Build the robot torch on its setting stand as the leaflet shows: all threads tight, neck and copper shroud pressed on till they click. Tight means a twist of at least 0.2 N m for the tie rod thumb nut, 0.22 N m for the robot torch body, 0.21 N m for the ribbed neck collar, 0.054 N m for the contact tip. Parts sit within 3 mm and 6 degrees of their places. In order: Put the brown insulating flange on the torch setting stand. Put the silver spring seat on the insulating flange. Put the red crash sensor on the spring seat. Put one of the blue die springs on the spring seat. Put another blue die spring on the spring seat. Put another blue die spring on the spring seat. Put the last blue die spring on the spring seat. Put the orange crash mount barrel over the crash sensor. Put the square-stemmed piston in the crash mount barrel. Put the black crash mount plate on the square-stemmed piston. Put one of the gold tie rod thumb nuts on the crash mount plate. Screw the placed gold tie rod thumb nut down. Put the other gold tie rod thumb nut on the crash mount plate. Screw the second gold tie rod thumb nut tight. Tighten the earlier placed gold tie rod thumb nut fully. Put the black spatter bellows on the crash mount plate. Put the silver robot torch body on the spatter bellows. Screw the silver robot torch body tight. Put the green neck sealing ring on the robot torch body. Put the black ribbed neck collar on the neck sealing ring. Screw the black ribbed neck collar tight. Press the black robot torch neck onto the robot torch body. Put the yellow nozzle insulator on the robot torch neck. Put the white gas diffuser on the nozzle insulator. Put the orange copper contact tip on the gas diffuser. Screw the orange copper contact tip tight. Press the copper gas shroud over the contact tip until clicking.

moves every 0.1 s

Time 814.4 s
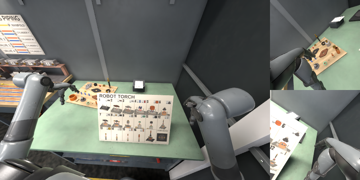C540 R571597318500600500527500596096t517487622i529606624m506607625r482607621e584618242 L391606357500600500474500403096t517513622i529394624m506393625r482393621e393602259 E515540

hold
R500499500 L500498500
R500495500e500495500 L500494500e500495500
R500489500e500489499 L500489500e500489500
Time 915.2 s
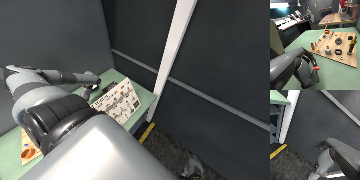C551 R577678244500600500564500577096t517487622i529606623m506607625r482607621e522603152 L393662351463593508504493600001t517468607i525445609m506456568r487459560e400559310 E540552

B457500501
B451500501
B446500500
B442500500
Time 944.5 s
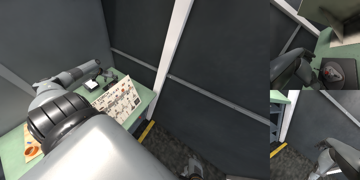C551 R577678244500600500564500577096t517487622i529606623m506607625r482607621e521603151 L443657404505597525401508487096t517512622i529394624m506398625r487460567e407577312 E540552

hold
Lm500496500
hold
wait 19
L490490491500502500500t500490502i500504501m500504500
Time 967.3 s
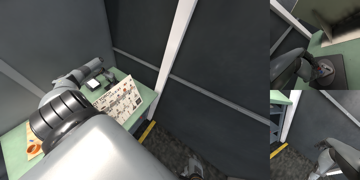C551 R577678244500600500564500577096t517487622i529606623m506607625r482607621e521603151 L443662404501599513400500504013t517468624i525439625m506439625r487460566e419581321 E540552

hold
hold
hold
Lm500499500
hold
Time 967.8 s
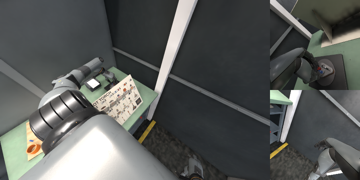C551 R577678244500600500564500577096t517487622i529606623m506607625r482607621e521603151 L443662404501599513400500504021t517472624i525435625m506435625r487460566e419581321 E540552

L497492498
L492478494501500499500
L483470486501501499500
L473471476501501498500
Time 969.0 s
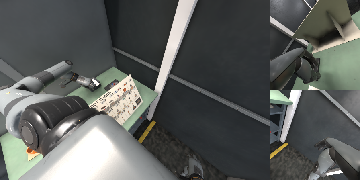C551 R577678244500600500564500577096t517487622i529606623m506607625r482607621e521603151 L404651371511598518401509510021t517472624i525435625m506434625r487460566e393567293 E540552

L475522479500501499500e500512494
L486521488
L495515495
L499507499
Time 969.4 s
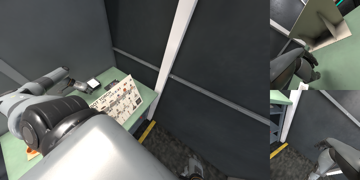C551 R577677244500600500564500577096t517487622i529606623m506607625r482607621e521603151 L399658366512598518401510511021t517472624i525435625m506434625r487460566e394572291 E540552

L500501500500500500500
hold
hold
L500500500 B498500500
B491500500
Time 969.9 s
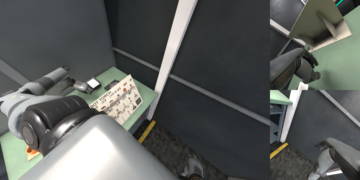C551 R577678244500600500564500577096t517487622i529606623m506607625r482607621e521603151 L399658366512598518401510511021t517472624i525435625m506434625r487460566e394572291 E540552

B482500500
B472500500
B463500501
B456500501
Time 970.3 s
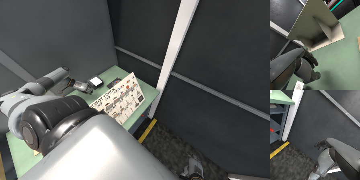C551 R577678244500600500564500577096t517487622i529606623m506607625r482607621e521603150 L398658366512598518401510511021t517472624i525435625m506434625r487460566e393572291 E540552

B449500501
B443500500
B438500500
B434500500
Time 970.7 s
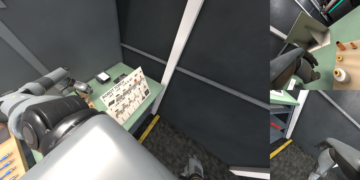C551 R577678244500600500564500577096t517487622i529606623m506607625r482607621e521603151 L399658366512598518401510511021t517472624i525435625m506434625r487460566e393572291 E540552

B432500501
B432500501
B433500501
B435500500
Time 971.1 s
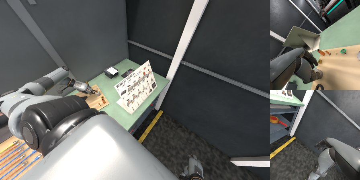C551 R577677244500600500564499577096t517487622i529606623m506607625r482607621e521603151 L399658367512598518401510511021t517472624i525435625m506434625r487460566e394572292 E540552

B439500500
B444500500
B450500500
B457500500
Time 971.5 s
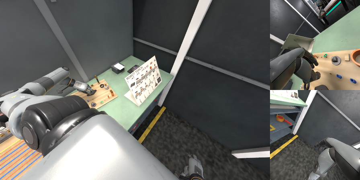C551 R577677244500600500564499577096t517487622i529606623m506607625r482607621e522603152 L399658367512598518401510511021t517472624i525435625m506434625r487460566e394572292 E540552

B465500500
B474500500
B483500500
hold
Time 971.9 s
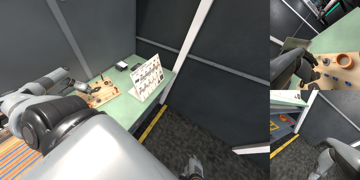C551 R577677244501600501564499577096t517487622i529606623m506607625r482607621e522603152 L399658367512598518401511511021t517472624i525435625m506434625r487460566e394572292 E540552

hold
hold
hold
hold
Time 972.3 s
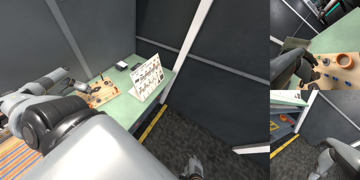C551 R577678244500600500564500577096t517487622i529606623m506607625r482607621e521603150 L399658366512598518401510511021t517472624i525435625m506434625r487460566e393572291 E540552

hold
L502508504
L504516509
L504517509
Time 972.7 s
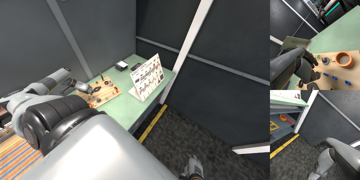C551 R577677244500600500564500577096t517487622i529606623m506607625r482607621e521603151 L400661369512598518401511511021t517472624i525435625m506434625r487460566e396575294 E540552

L502514505
L500508501
hold
hold
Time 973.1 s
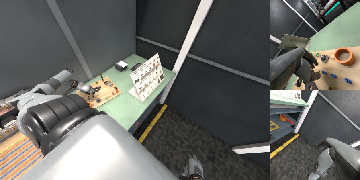C551 R577677244500600500564500577096t517487622i529606623m506607625r482607621e521603151 L400665370512598518401510511021t517472624i525435625m506434625r487460566e398578296 E540552

hold
hold
L501495502
L501492502
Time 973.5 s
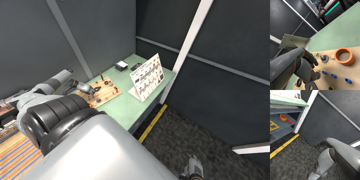C551 R577678244500600500564500577096t517487622i529606623m506607625r482607621e521603151 L400665370512598518401510511021t517472624i525435625m506434625r487460566e398578296 E540552

L501498501
L500505501
L500505501
hold
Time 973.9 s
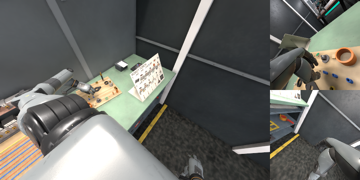C551 R577678244500600500564500577096t517487622i529606623m506607625r482607621e521603151 L400665371512598518401510511021t517472624i525435625m506434625r487460566e398578297 E540552

L500501499
hold
hold
hold
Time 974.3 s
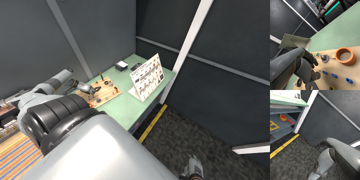C551 R577678244500600500564500577096t517487622i529606623m506607625r482607621e521603151 L400665370512598518401510511021t517472624i525435625m506434625r487460566e398578297 E540552

hold
L501495501
L502492500
L502498500
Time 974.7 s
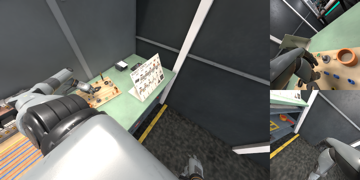C551 R577677244500600500564500577096t517487622i529606623m506607625r482607621e521603151 L401663370512598518401510511021t517472624i525435625m506434625r487460566e398577296 E540552

L501505500
L501506500
hold
L500500500
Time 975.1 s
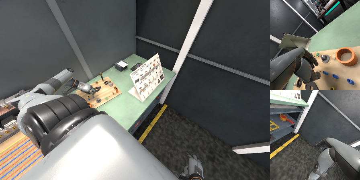C551 R577677244500600500564500577096t517487622i529606623m506607625r482607621e521603151 L401665370512598518401510511021t517472624i525435625m506434625r487460566e398578296 E540552

hold
hold
hold
hold
L498510500
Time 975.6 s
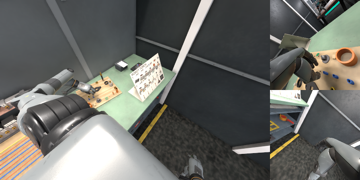C551 R577678244500600500564500577096t517487622i529606623m506607625r482607621e521603151 L401665370512598518401510511021t517472624i525435625m506434625r487460566e398578296 E540552

L497519499
L498521499
L499517500
L500513499
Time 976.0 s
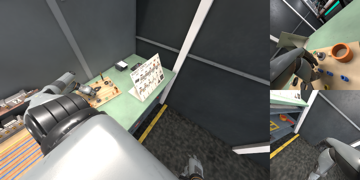C551 R577677244500600500564500577096t517487622i529606623m506607625r482607621e521603151 L400673370512598518401511511021t517472624i525435625m506434625r487460566e403584300 E540552

L500508499
L500504500
hold
hold
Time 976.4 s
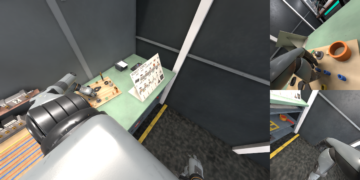C551 R577678244500600500564500577096t517487622i529606623m506607625r482607621e521603151 L400676370512598518401510511021t517472624i525435625m506434625r487460566e405585302 E540552

hold
Lt500495500i499506500m500505500
hold
Lt500495500i499507500m500505500
Lt500495500i499507499m500505500
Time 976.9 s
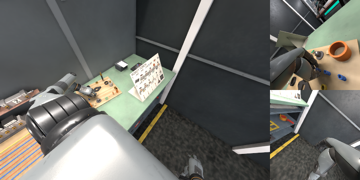C551 R577678244500600500564500577096t517487622i529606623m506607625r482607621e521603151 L400676370512598518401510511010t517467624i524442625m506440625r487460566e405585302 E540552

Lt500496500i499507499m500505500
Lt500495500i499506500m500505500
Lt500495500m500506500
Lt500498499i500501499m500502499
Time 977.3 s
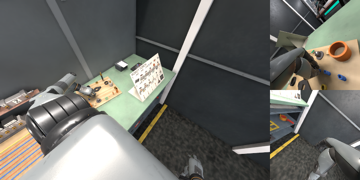C551 R577678244500600500564500577096t517487622i529606623m506607625r482607621e521603151 L400675370512598518401510511001t517464624i524448625m506444626r487460566e405585302 E540552

Lt501495498i500502498m500502498r500500498
Li500501499r500500497
Lt500493498i500503499m500505498r500500497
Lr500500497
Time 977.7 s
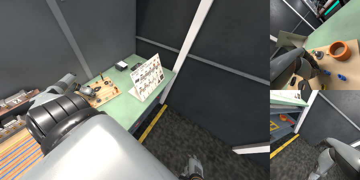C551 R577677244500600500564500577096t517487622i529606623m506607625r482607621e521603151 L400676370512598518401510511000t517463623i524448624m506444625r487460563e405585302 E540552

hold
hold
L500497500t500495499i500502500m500504499r500499499
L500494500
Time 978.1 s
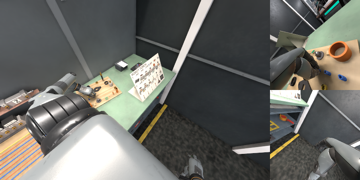C551 R577677244500600500564500577096t517487622i529606623m506607625r482607621e521603151 L400675370512598518401510511000t517463624i524449625m506444625r487459561e404585301 E540552

L499490500
L500487500e491489495
L500486500
L502486501
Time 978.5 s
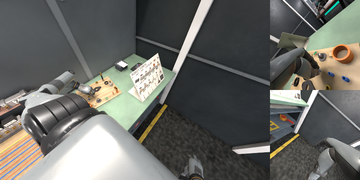C551 R577677244500600500564500577096t517487622i529606623m506607625r482607621e521603151 L400669370512598518401510511000t517463624i524449625m506444626r487459561e401581299 E540552

L511485510500497500500
L522486519500494501500
L532486528500492501500
L539485534500490501500e501491509
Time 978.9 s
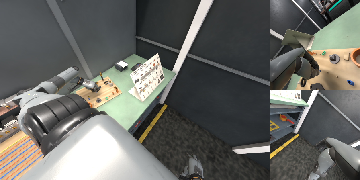C551 R577677244500600500564500577096t517487622i529606623m506607625r482607621e521603151 L411663380509598519400509501000t517463624i524449625m506444626r487459561e399578298 E540552

L541485536500489502500
L541487536500489502500
L541488536500490502500
L541487536499490502500t500494498m500505497
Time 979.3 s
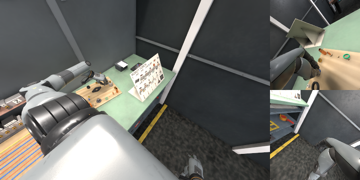C551 R577678244500600500564500577096t517487622i529606623m506607625r482607621e521603151 L429658396502598518401505485000t517463624i524449625m506444626r487459561e402575305 E540552

L541487536499489501500e513494523
L541487536500489501500
L541488536500489502500m500504498
L541488536500489502500
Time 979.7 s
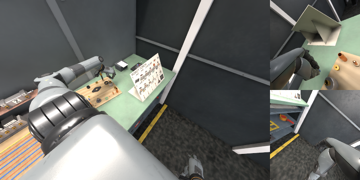C551 R577677244500600500564500577096t517487622i529606623m506607625r482607621e521603151 L447652411497599516405503469000t517463624i524449625m506445625r487459561e409574316 E540552

L538489534500490502500
L535491530500491501500
L527493523500493501500
L518495516500495501500
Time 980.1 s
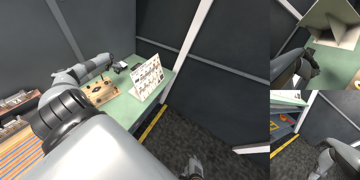C551 R577677244500600500564500577096t517487622i529606623m506607625r482607621e521603151 L460648423493599515410501457000t517463624i524449625m506444625r487459561e419575325 E540552

L509498508500497500500
hold
hold
hold
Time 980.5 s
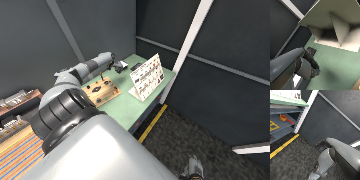C551 R577677244500600500564500577096t517487622i529606623m506607625r482607621e521603151 L462648425493599515410501456000t517463624i524449625m506444625r487459561e422576326 E540552

hold
hold
B503500500
B510500500
B521500500
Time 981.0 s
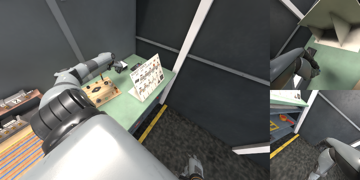C551 R577677244501600501564499577096t517487622i529606623m506607625r482607621e522603152 L462648425494599515410501456000t517463624i524449625m506444625r487459561e422576327 E540552

L502501502 B532500500
B542500500
B550500500
B556500500
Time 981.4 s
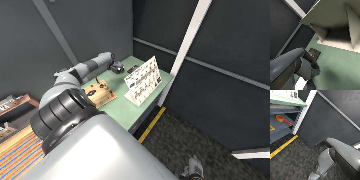C551 R577677244500600500564499577096t517487622i529606623m506607625r482607621e521603151 L462648425494599515410501456000t517463624i524449625m506444625r487459561e422576326 E540552

B561500501
B565500501
B567500501
B565500501
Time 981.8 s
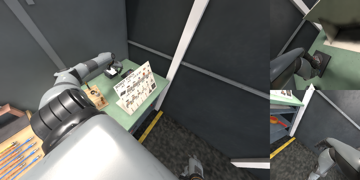C551 R577677244500600500564500577096t517487622i529606623m506607625r482607621e521603151 L462648425494599515410501456000t517463624i524449625m506444625r487459561e422576327 E540552

B562500501
B558500500
B552500500
B543500500
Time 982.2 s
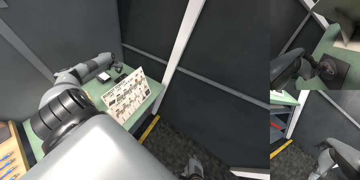C551 R577677244500600500564500577096t517487622i529606623m506607625r482607621e521603151 L461648424493599515410501456000t517463624i524449625m506444625r487459561e421576326 E540552

B533500501
B524500500
B513500500
hold
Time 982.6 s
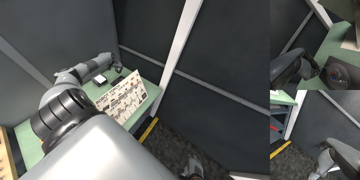C551 R577678243500600500564500577096t517487622i529606623m506607625r482607621e520603150 L461648424493599515410500456000t517463624i524449625m506444625r487459561e421576325 E540552

hold
hold
hold
hold
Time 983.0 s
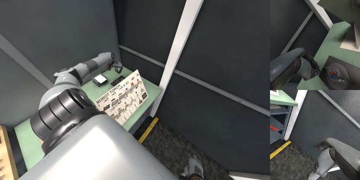C551 R577677244500600500564499577096t517487622i529606623m506607625r482607621e521603151 L462648425494599515410501456000t517463624i524449625m506444625r487459561e422576327 E540552

L499514499501497499500
L497526496503495498500
L496527495503495498500
L497521497502497498500
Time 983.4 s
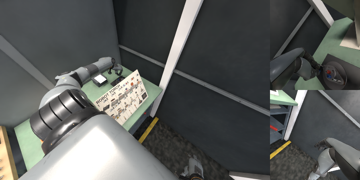C551 R577677244500600500564500577096t517487622i529606623m506607625r482607621e521603151 L461656423495598517413504451000t517463624i524449625m506444625r487459561e421580324 E540552

L500512499
L501504500
hold
Lt499495499m500504499
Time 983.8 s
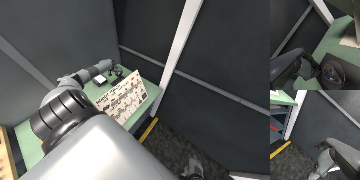C551 R577677244500600500564500577096t517487622i529606623m506607625r482607621e521603151 L460659423496598518414505450000t517463624i524449625m506444625r487459561e422582324 E540552

hold
hold
hold
L501505500496500501500
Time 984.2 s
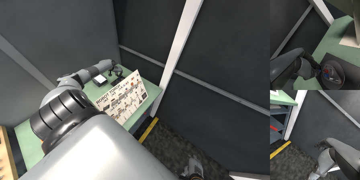C551 R577677244500600500564500577096t517487622i529606623m506607625r482607621e521603151 L460659423496598518414505450000t516463624i524449625m506444626r487459561e422582324 E540552

L501509501492500502500
L502509501491500503500
L502508501491499503500
L502506501493499502500
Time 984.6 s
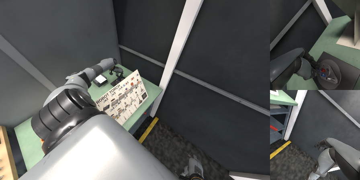C551 R577677244500600500564500577096t517487622i529606623m506607625r482607621e521603151 L461663423492600505414496450000t516463624i524449625m506444626r487459561e431583329 E540552

L501503501496500501500
L501502499
hold
L501501499499500500500
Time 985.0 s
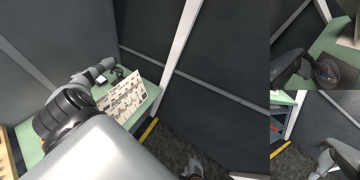C551 R577677244500600500564500577096t517487622i529606623m506607625r482607621e521603151 L461664423491600502414493449000t516464624i524450625m506445625r487459561e434583331 E540552

Lt500493498m500504498
hold
hold
L502501500
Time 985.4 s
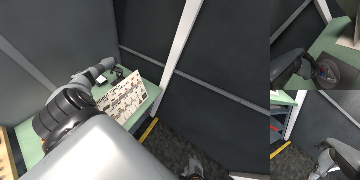C551 R577677244500600500564500577096t517487622i529606623m506607625r482607621e521603151 L461664423491600501414493449000t516463624i524450625m506445625r487459561e435583331 E540552

L503502500
L504503500
L504503501
L504504501
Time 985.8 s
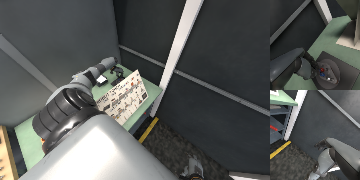C551 R577677244500600500564499577096t517487622i529606623m506607625r482607621e521603151 L461664424492600501414493449000t516464624i524450625m506446625r487459561e436583331 E540552

L504504501
L504504501
hold
L503504500
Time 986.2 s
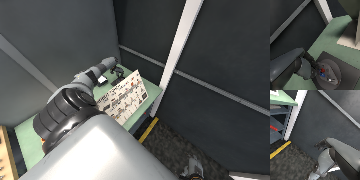C551 R577677244500600500564500577096t517487622i529606623m506607625r482607621e521603151 L462665425491600501414493449000t516463624i524450625m506445625r487459561e438583332 E540552

L502505500
L500505499504501500500
L500503497507501499500
L499503495508500498500
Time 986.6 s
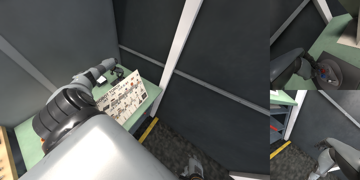C551 R577677244500600500564500577096t517487622i529606623m506607625r482607621e521603151 L461666425492599506414496449000t516463624i524450625m506444625r487459561e434584330 E540552

L499503494508500497500
L499503494507501498500
L500503494506501498500
Lt502494498i500500499r500500499
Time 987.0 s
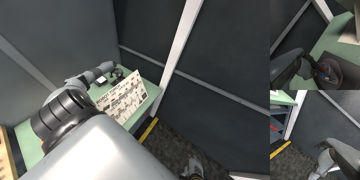C551 R577677244500600500564500577096t517487622i529606623m506607625r482607621e521603151 L461666424495598517414505449000t516463624i524450625m506444625r487459561e427585325 E540552

L504502496
L504502498
hold
L503502498500501501500
